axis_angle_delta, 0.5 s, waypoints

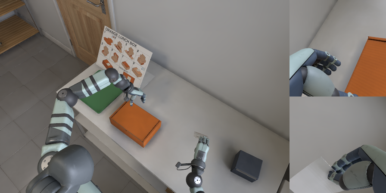R 619 -125 199, 81 31 -50, 47 17 86, 0, tips 13 38 103, 17 47 105, 4 47 104, -10 47 101. L 577 267 180, -20 -10 -97, -91 38 15, 60, tips 13 -3 105, 18 -76 105, 3 -76 105, -11 -76 102. Base. Camera 127 -196 1166, 42 38 -82, 67 -74 0

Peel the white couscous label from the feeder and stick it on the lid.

right position: 0.0 11.0 1.6; rotation: 0.04 -0.29 0.96 3.3; gripper: 0.1; thumb: 0.1 0.5 -0.2; index: 0.0 -0.5 -0.2; middle: 0.0 -0.3 -0.1; ring: 0.0 0.0 0.1
left rotation: -0.87 0.03 -0.49 0.7; gripper: 6.0; thumb: 0.0 0.0 0.0; index: 0.0 0.0 0.0; middle: 0.0 0.0 0.0; ring: 0.0 0.0 0.0
base: 0.0 0.0 0.0
